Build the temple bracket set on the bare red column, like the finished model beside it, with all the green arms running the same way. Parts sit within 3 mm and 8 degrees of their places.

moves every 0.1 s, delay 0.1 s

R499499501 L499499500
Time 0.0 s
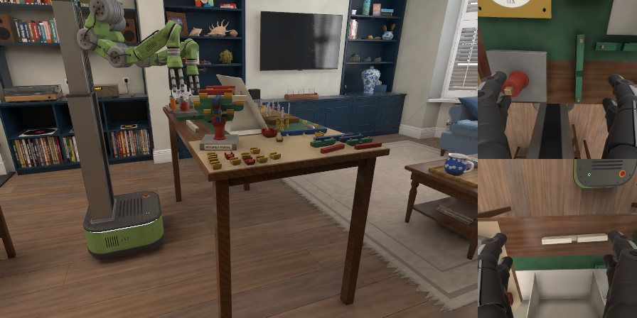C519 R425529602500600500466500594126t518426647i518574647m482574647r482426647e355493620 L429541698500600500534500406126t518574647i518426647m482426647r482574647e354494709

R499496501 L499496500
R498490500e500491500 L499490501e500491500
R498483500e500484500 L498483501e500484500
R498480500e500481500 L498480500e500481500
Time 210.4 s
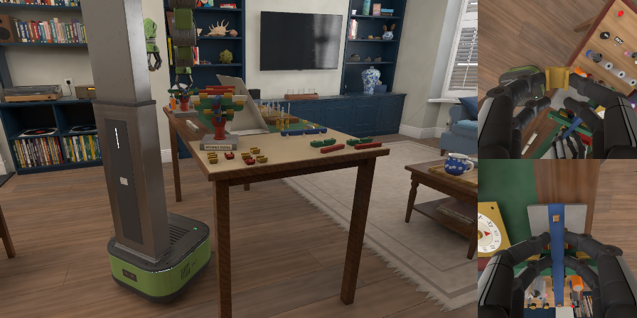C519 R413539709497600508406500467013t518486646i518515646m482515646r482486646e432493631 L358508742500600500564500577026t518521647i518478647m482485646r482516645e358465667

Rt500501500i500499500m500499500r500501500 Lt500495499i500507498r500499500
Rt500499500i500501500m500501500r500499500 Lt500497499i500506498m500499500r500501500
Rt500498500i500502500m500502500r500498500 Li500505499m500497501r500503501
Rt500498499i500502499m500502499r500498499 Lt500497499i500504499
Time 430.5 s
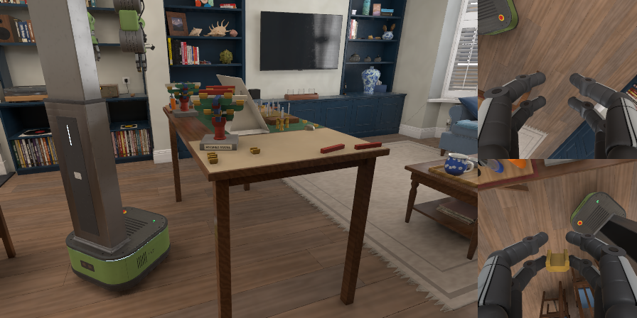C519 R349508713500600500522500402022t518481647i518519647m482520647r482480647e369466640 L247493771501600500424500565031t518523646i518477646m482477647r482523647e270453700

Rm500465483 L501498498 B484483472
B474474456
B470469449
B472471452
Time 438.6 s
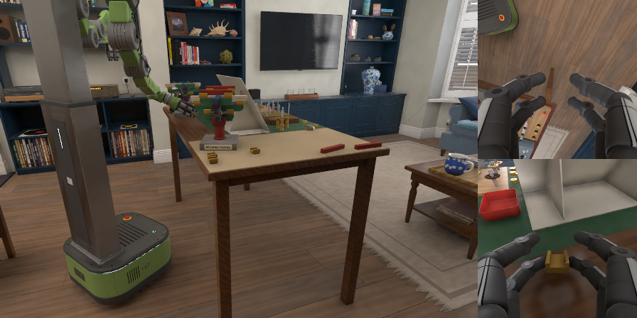C519 R435568660584555502503498400043t518470647i518529647m482521644r482479645e385501588 L284493762501600500436501577031t518523646i518477646m482476647r482523647e295453689

R503497500498500531500m500499500r500502500
R503497500498500532500m500501500r500500501
R503497499498500532500m500502501r500499501
R503498499498500531500m500503501r500497501
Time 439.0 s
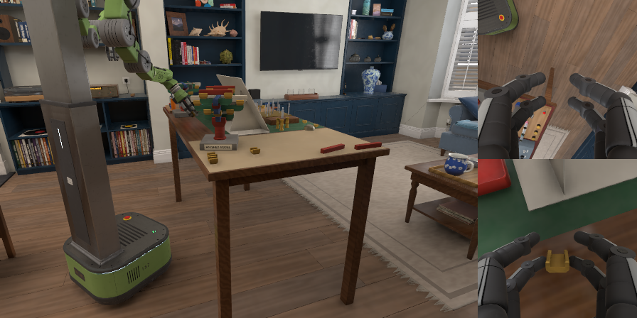C519 R435568660550587501504499400043t518470647i518529647m482522645r482478646e389496586 L284493762501600500436501577031t518523646i518477646m482476647r482523647e295453689

R503498499499500529500m500504501r500496500
R503498500499500525500m500505501r500494501
R502498499499500520500m500505501
R501499498499500515500
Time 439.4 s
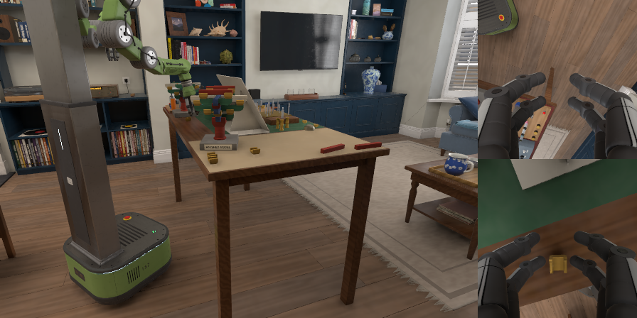C519 R435568661512599501504500400043t518470647i518529647m482526646r482473647e396493592 L284493762501600500436500577031t518523646i518477646m482476647r482523647e294453689

R501500498499500510500r500498500
hold
hold
R500499499
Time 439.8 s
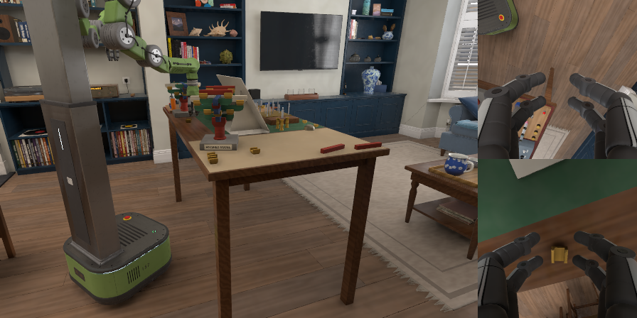C519 R435568661500600500504500400043t518470647i518529647m482529647r482471647e398492594 L284493762501600500436500577031t518523646i518477646m482476647r482523647e294453689

hold
R502495499 L504501496t500505500i500495500m500495500r500505500
R505484498500501500500 L512506490500501500500
R509470498501503500500 L522511483500503500500
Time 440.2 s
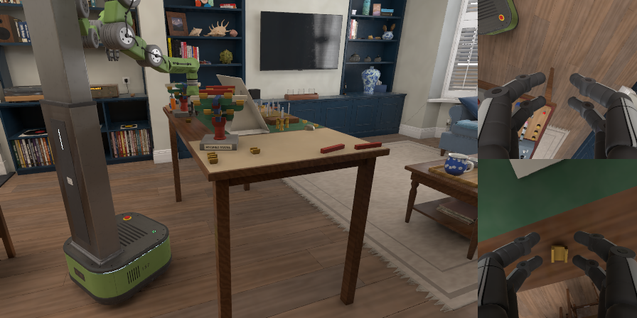C519 R435566661500600500504500400043t518470647i518529647m482529647r482471647e398491594 L285493761501600500436500577035t518525646i518475646m482475647r482525647e296455687

R513456498501504500500e502493500 L532517476500504500500e517517477
R516446497500504500500 L539521471500505500500i500499500
R518442497499505501500 L542524468500505500500
R518441498499505501500 L543525468500505500500
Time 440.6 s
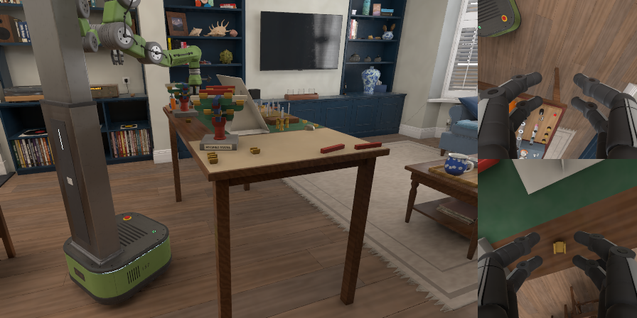C519 R441546660501600501498501400043t518470647i518529647m482529647r482471647e401485594 L299502751500600501441500581040t518528646i518472646m482472647r482528647e303464675

R519440500499505500500 L544526469499506500500
R520441500499506500500e515476514 L544526470499506500500e510511487
R524443500500506500500e517475515 L544526470499505499500
R530448498500507500500e520472515 L544526468500505499500
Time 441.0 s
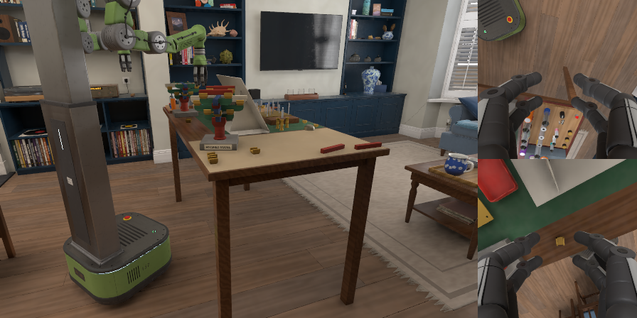C519 R450521660500600501490501401043t518470647i518529647m482529647r482471647e407474599 L317513737500600500448500586040t518528646i518472646m482472647r482528647e309473662

R537458494499508500500e524473514 L544526468500506500500
R545467491500509500500e527475512 L543525468500506500500
R551475487500510500500 L543525467499505499500
R555480482500511500500 L543524467499505499500
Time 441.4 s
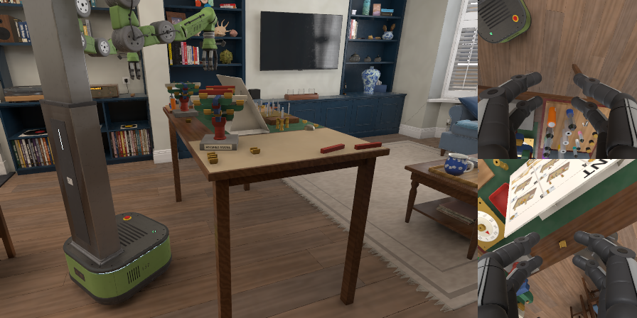C519 R467504657500600501478501403043t518470647i518529647m482529647r482471647e418463603 L336524723500600501456499590040t518528646i518472646m482472647r482528647e313482650

R555482478500511499500 L542524466500505500500
R553482474500511499500 L541523465500506500500
R549480470500511499500 L540522463499506499500
R545479469500511499500 L540522463499505499500
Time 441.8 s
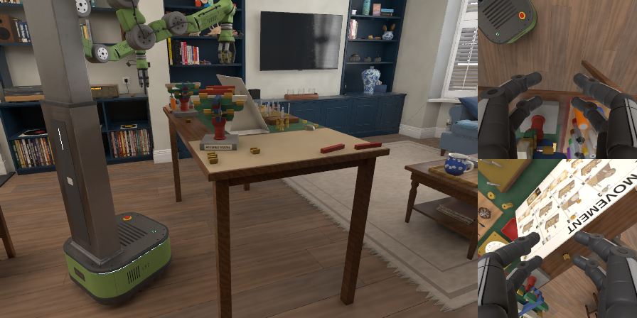C519 R490496646499600500462500408043t518470647i518529647m482529647r482471647e432455602 L354535707499600501463499593041t518528646i518472646m482472647r482528647e314490642

R539480472500510499500 L540522463500505499500
R532484477500508499500 L540521464500506499500
R522489484500506499500 L540520465499506499500
R514492490 L541520465499506499500
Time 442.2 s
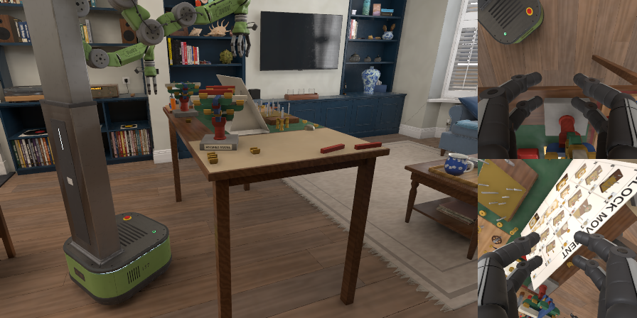C519 R506489634499600500449500414043t518470647i518529647m482529647r482471647e442448599 L371544691499600501471499596041t518528646i518472646m482472647r482528647e317496638

R505496496500501499500 L541521466500506499500
L543520468500506499500
L545519471499506499500
L548518474499507499500
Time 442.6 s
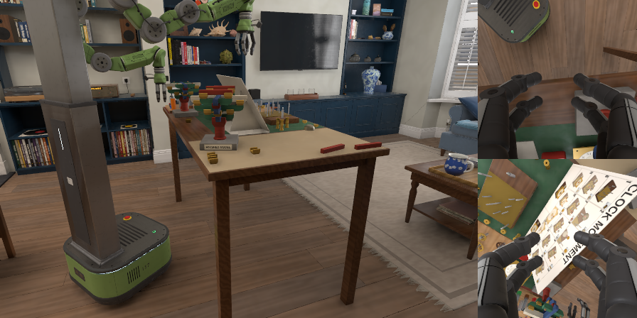C519 R509488632500600500448500415043t518470647i518529647m482529647r482471647e443447599 L389553676499600500480499598041t518528646i518472646m482472647r482528647e325499637

L550517478500507499500
L552516481500507499500
L553516484500508498500
L550515487500507498500
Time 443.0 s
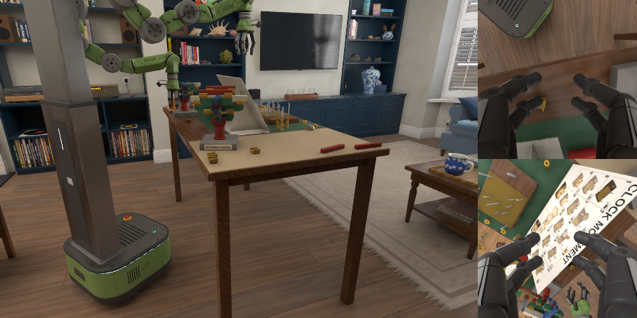C519 R509488632500600500448500415043t518470647i518529647m482529647r482471647e443448599 L411561665498600500490500600041t518528646i518472646m482472647r482528647e341498639

L543514489500506498500
L534511492500505498500
R497498499 L524508494500504499500
L515505497
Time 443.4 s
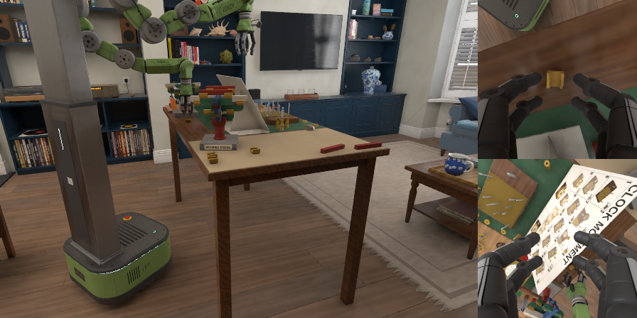C519 R509488633500600500448500415043t518470647i518529647m482529647r482471647e442447599 L428568659499600500499500600041t518528646i518472646m482472647r482528647e356493639

L506501500500501499500
hold
hold
L499499500500500499500
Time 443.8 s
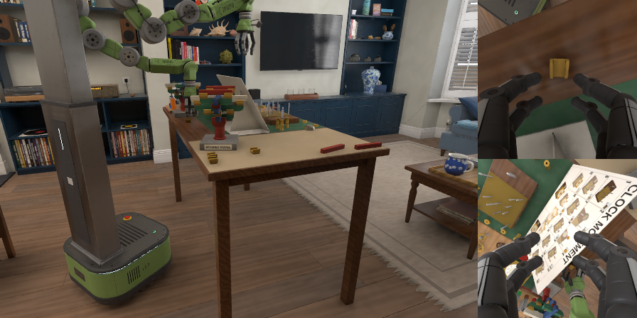C519 R509488632500600500448500415043t518470647i518529647m482529647r482471647e442447599 L431569659499600500500500600041t518528646i518472646m482472647r482528647e358492640

hold
R497499499
L498499500
R497499499
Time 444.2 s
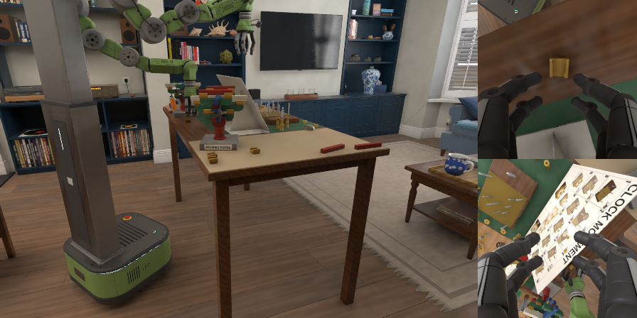C519 R509488632500600500448500415043t518470647i518529647m482529647r482471647e442448599 L432569659500600500500500600041t518528646i518472646m482472647r482528647e358492640

hold
hold
L497507500e504492502
L497514501
L497516501
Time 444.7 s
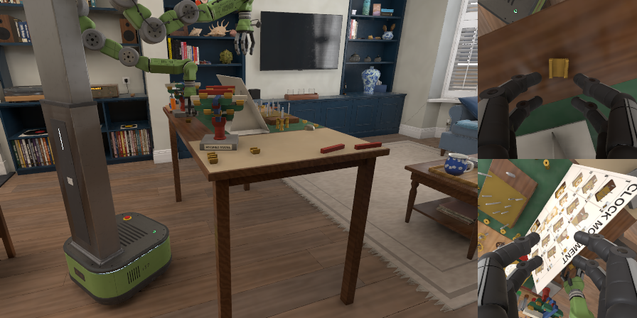C519 R509488632500600500448500415043t518470647i518529647m482529647r482471647e442447599 L431571659499600500500500600041t518528646i518472646m482472647r482528647e358490640

R498500499 L497515500
L498511500
L498508500
L498503499
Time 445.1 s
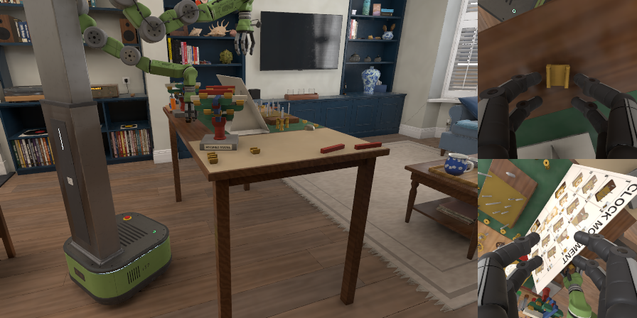C519 R509488632500600500448500415043t518470647i518529647m482529647r482471647e442447598 L431577659499600500500500600041t518528646i518472646m482472647r482528647e359491641

L498500499
hold
Lt500498500i500503500m500503500r500497500
Lt500496500i500505500m500505500r500495500
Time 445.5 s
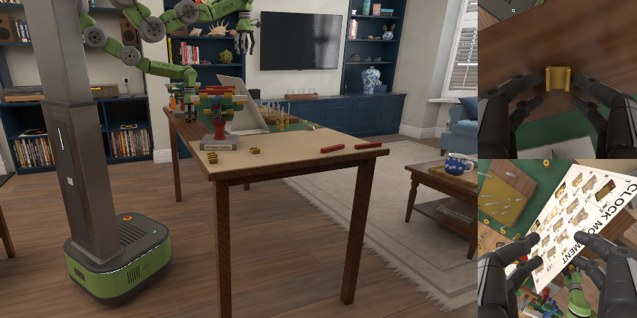C519 R509488632500600500448500415043t518470647i518529647m482529647r482471647e442447598 L431578659500600500500500600040t518528646i518472646m482472647r482528647e359491640

Lm500505500
Lt500496500i500505500m500505500r500495500
Lt500496500i500505500m500505500r500495500
Lt500496500
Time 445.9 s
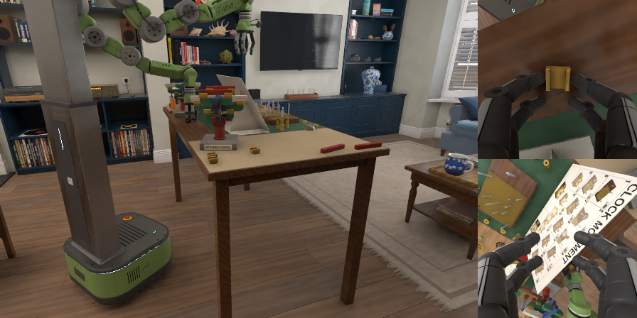C519 R509488632500600500448500415043t518470647i518529647m482529647r482471647e442447598 L431578659500600500500500600029t518523646i518478647m482478647r482522647e359491640

Lt500499500i500503499m500503499r500497499
Lt500496499i500508498m500507498r500493498
Lt500494498i500510497m500509497r500491497
hold
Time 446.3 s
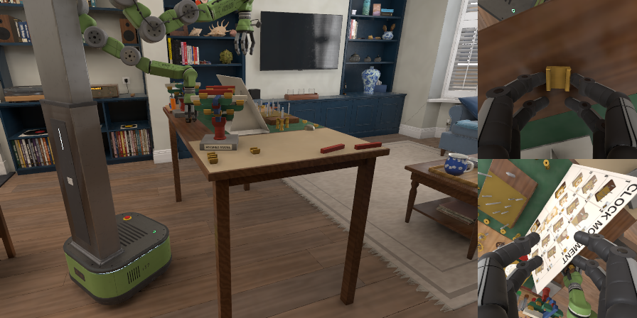C519 R509488632500600500448500415043t518470647i518529647m482529647r482471647e442447598 L431578659500600500500500600027t518522646i518480646m482484645r482515645e359491640

Lt500492498i500510497m500506498r500494498
hold
hold
L498490500
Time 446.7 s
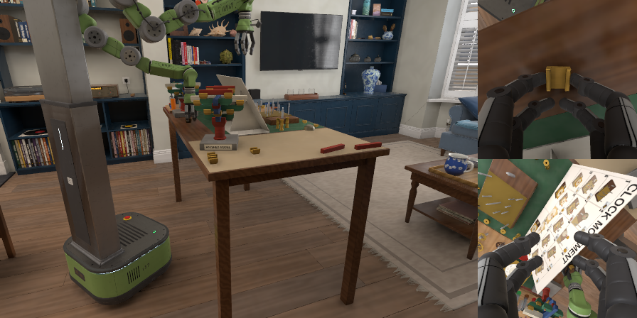C519 R509488632500600500448500415043t518470647i518529647m482529647r482471647e442447598 L431578659500600500500500600026t518521646i518480646m482490643r482510643e359491640

L497479502t500493498i500509498m500499501r500501501
L495467504500498500500t500494498i500508498m500498501r500502501
L492458507500497500500
L490450510500496500500t500496499i500507498m500497501r500503501
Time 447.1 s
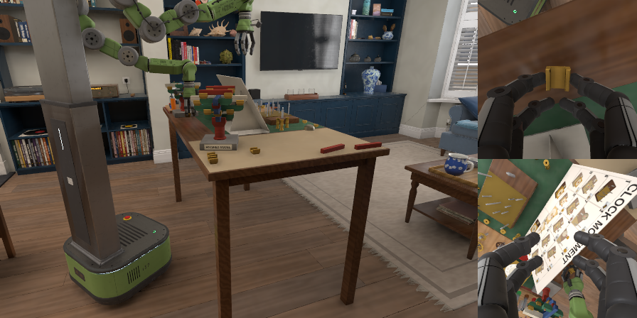C519 R509488632500600500448500415043t518470647i518529647m482529647r482471647e442447598 L429565661500600500498500600026t518521646i518479647m482489644r482511644e355491640

L488446511499496500500i500506498m500497501r500503501
L488444513499496501500m500497501r500503501
L488445515500495501500t500496499
L487447518500495501500
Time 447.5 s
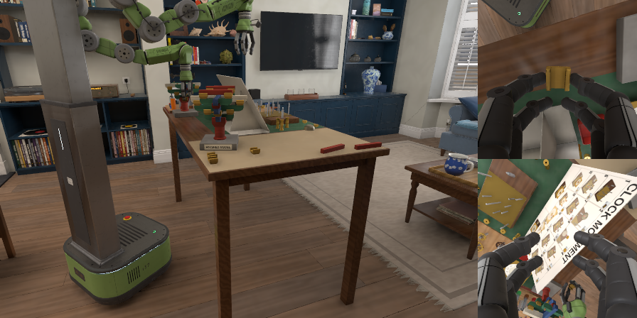C519 R509488632500600500448500415043t518470647i518529647m482529647r482471647e442447598 L425542667501600500491500600027t518521647i518479647m482486645r482514645e351486642

L486450523500495501500t500495499m500501500r500499500
L485455530500495501500i500507498
L484462536500495501500t500495498
L483470543500496501500
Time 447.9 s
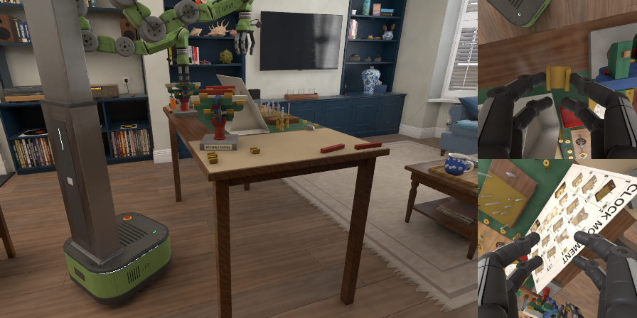C519 R509488632500600500448500415043t518470647i518529647m482529647r482471647e442447598 L421524678501600500485500599026t518521647i518479647m482486645r482513645e351480646

L482478548500496501500t500496499i500505499m500498501r500502501
L480488551500495500500t500497499
L479494553500495500500t500496499i500506499m500499500r500501500
L479500553500496500500
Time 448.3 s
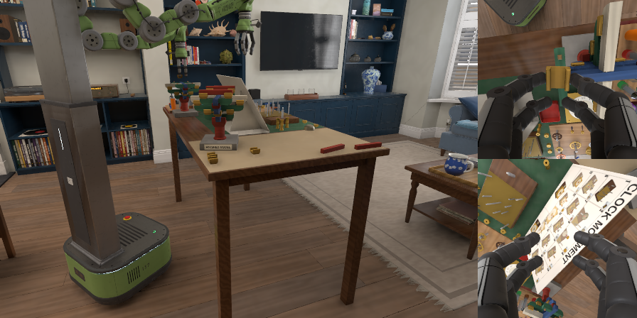C519 R509488632500600500448500415043t518470647i518529647m482529647r482471647e442447598 L413517702500600499478501597027t518521647i518479647m482485646r482515646e351471659

L479502553501496500500
L479505552501495500500i500505498r500501500
L479506550501495500500
L481506544501496500500i500506498
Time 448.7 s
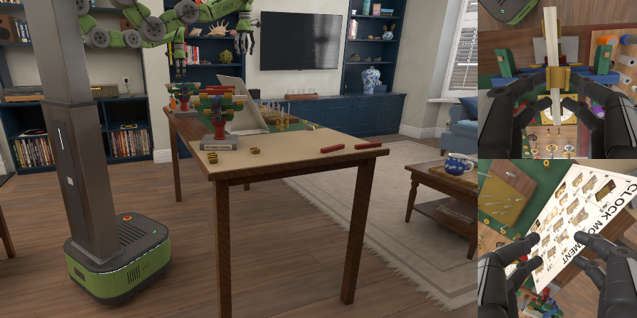C519 R509488632500600500448500415043t518470647i518529647m482529647r482471647e442447598 L406519725500600499471501596027t518521647i518479647m482485645r482515645e351468672

L484505537501497499500i500507498m500501500r500499500
L488504526501498499500t500495498i500508498m500502499r500497499
L491503517t500494498
L495501508501499500500
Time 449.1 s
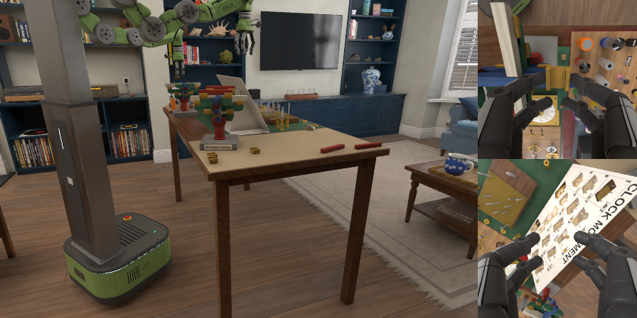C519 R509488632500600500448500415043t518470647i518529647m482529647r482471647e442447598 L401521738500600499468501595026t518521646i518479647m482487644r482513645e350465680

hold
Li500509498m500501500
hold
L498499498
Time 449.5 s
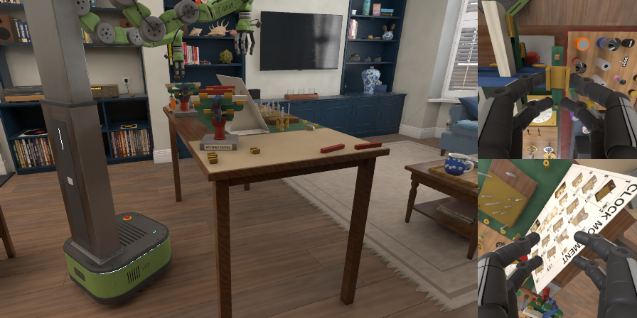C519 R509488632500600500448500415043t518470647i518529647m482529647r482471647e442447598 L401521739500600500467500595026t518521646i518479647m482488644r482512644e350465680

L493501496
L487503495i500507497m500499500
L487505495t500495499i500507498r500501501
L490505495t500496499m500498501
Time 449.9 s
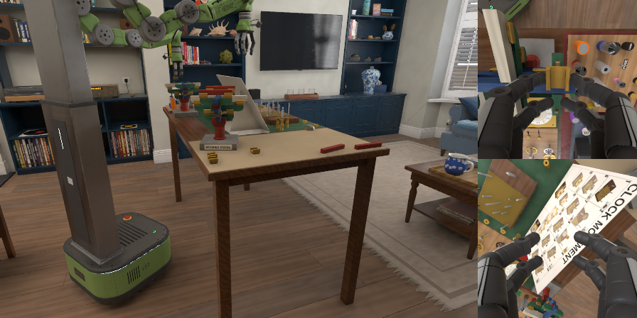C519 R509488632500600500448500415043t518470647i518529647m482529647r482471647e442447598 L398523738500600500467500595026t518521646i518479647m482487644r482513644e348468678

L493505496r500501500
L495505497
L497505499i500506498r500501500
L498504499t500496499i500505498m500499500
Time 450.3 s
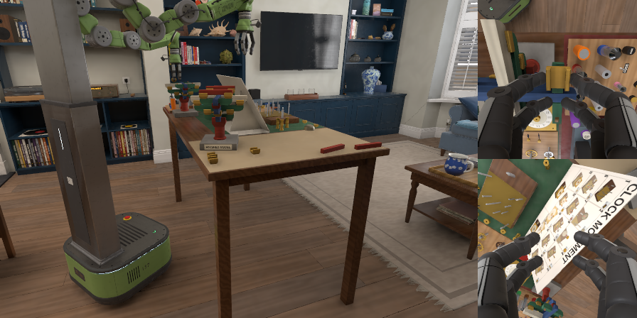C519 R509488632500600500448500415043t518470647i518529647m482529647r482471647e442447598 L396525737500600500467500595026t518521647i518479647m482486645r482513645e346470677

L498502499
hold
hold
Lt500495498i500507498m500502499r500499499
Lt500496499i500506499m500501500r500499500
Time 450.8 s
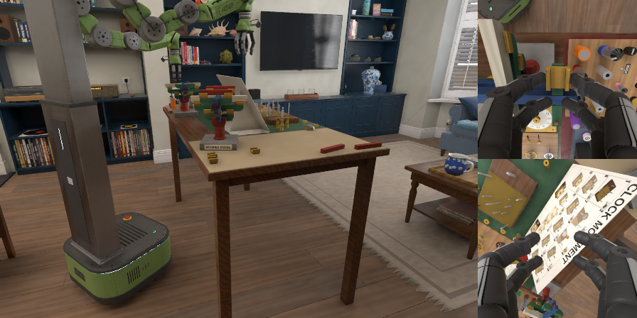C519 R509488632500600500448500415043t518470647i518529647m482529647r482471647e442447598 L396526737500600500467500595027t518521647i518479646m482485645r482514645e346471677

Lt500499500i500502500
Lt500501500i500499500m500499500r500501500
Lt500502500i500499500m500497500r500502500
Li500498499m500496500r500503500
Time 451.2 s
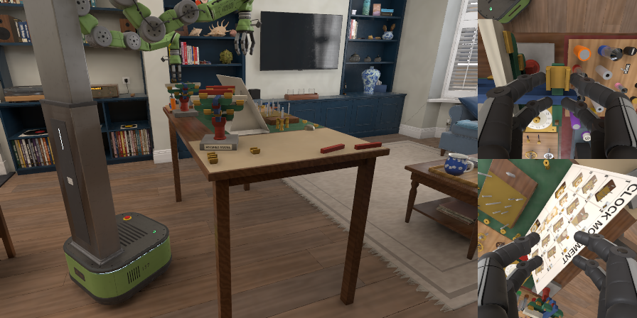C519 R509488632500600500448500415043t518470647i518529647m482529647r482471647e442447598 L396526737500600500467500595029t518523647i518478647m482486645r482514645e346471677

Lt500503500i500497500r500504501
Lt500505500i500494500m500492501r500509501
Lt500506500i500494500m500489501r500512501
Lt500504500i500495500m500490501r500511501
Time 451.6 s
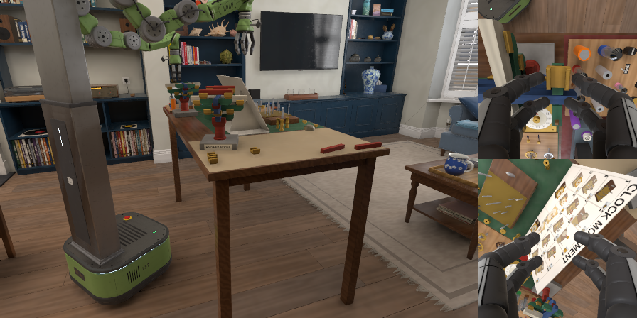C519 R509488632500600500448500415043t518470647i518529647m482529647r482471647e442447598 L396526737500600500467500595039t518528647i518473647m482478646r482522646e346471677

Lm500493501
Lm500496501r500504501
hold
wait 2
L499491498501500500500
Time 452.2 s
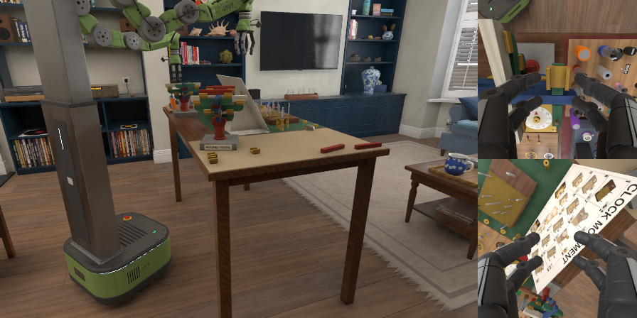C519 R509488632500600500448500415043t518470647i518529647m482529647r482471647e442447598 L396526737500600500467500595043t518529647i518471647m482471647r482529647e346471677

L499482496501501500500
L501474490500503500500
L504469482500505500500t500499500i500501500m500501500r500499500
L507467472500508500500
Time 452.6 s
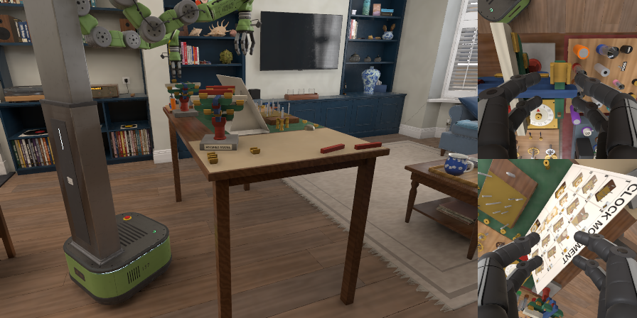C519 R509488632500600500448500415043t518470647i518529647m482529647r482471647e442447598 L396519735500600501469499595043t518529647i518471647m482471647r482529647e346468676

L510468463500511500500
L512472459499512500500
L512475459499512501500
L510480463499511501500
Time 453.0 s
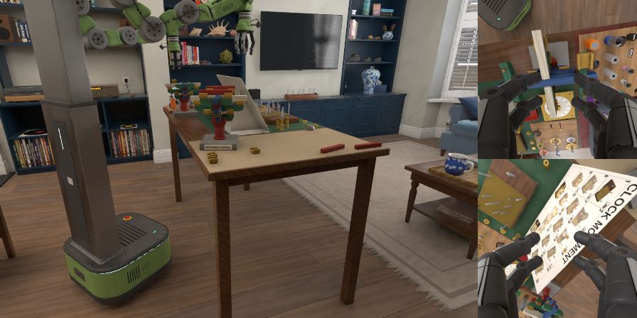C519 R509488632500600500448500415043t518470647i518529647m482529647r482471647e442447598 L401505718501600501485499599041t518528647i518471647m482472647r482528647e347463665

Re501501502 L509484470499509500500e502486485
L506489478499507500500
L503492485499505500500
L500497491
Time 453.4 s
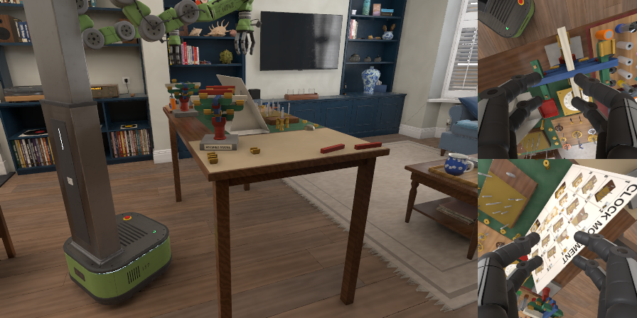C519 R509488632500600500448500415043t518470647i518529647m482529647r482471647e442447598 L405498707500600501498499600041t518528647i518471647m482472647r482528647e346459660

L499498497
hold
hold
B500499499
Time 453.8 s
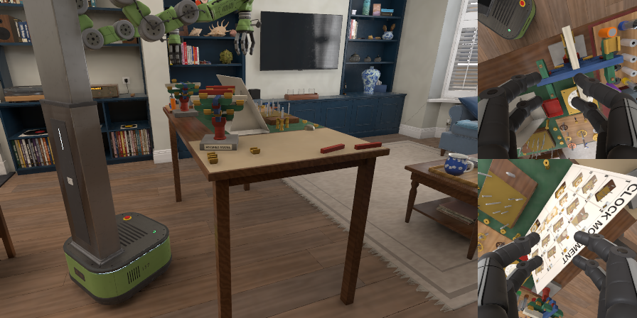C519 R509488632500600500448500415043t518470647i518529647m482529647r482471647e442447598 L405498705500600500499500600041t518528647i518471647m482472647r482528647e346458659

B499496496
B497489490
B495481482
B492474474
